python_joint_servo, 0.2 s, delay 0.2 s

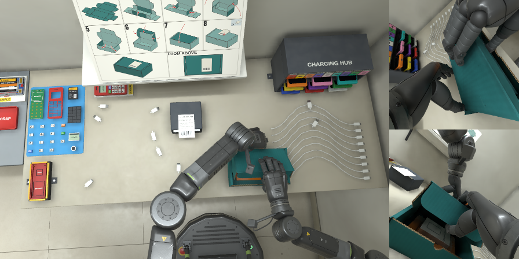R joints 22 44 -55 128 -25 -64 71, 454 -139 932, 60 6 -80, 79 7 61, 43, tips 15 17 124, 21 76 125, 4 75 124, -13 73 122, -28 73 109. L joints 80 -4 -93 46 98 -60 -35, 535 -101 892, -3 21 -98, -15 96 22, 85, tips 12 4 123, 20 -97 125, 4 -96 125, -13 -96 122, -27 -95 107. Torso joints 336. Base. Camera 373 105 1984, 22 -1 -98, -5 -100 0
right.servo_j([0.383, 0.767, -0.958, 2.239, -0.433, -1.115, 1.240])
right.gripper.move(0.043)
right.move_thumb(0.015, 0.017, 0.124)
right.move_index(0.021, 0.076, 0.125)
right.move_middle(0.004, 0.075, 0.124)
right.move_ring(-0.013, 0.073, 0.122)
right.move_little(-0.028, 0.073, 0.109)
left.servo_j([1.399, -0.074, -1.621, 0.795, 1.704, -1.052, -0.613])
left.gripper.move(0.085)
left.move_thumb(0.012, 0.004, 0.123)
left.move_index(0.020, -0.097, 0.125)
left.move_middle(0.004, -0.096, 0.125)
left.move_ring(-0.013, -0.096, 0.122)
left.move_little(-0.027, -0.095, 0.107)
torso.move(0.336)
base.move(0.000, 0.000, 0.000)

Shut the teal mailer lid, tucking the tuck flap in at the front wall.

right.servo_j([0.385, 0.767, -0.961, 2.233, -0.424, -1.117, 1.235])
right.gripper.move(0.032)
right.move_thumb(0.014, 0.015, 0.124)
right.move_index(0.021, 0.070, 0.125)
right.move_middle(0.004, 0.074, 0.126)
right.move_ring(-0.013, 0.072, 0.122)
right.move_little(-0.027, 0.070, 0.109)
left.servo_j([1.390, -0.067, -1.621, 0.803, 1.705, -1.043, -0.615])
left.gripper.move(0.070)
left.move_thumb(0.021, -0.001, 0.124)
left.move_index(0.023, -0.094, 0.125)
left.move_little(-0.027, -0.097, 0.106)
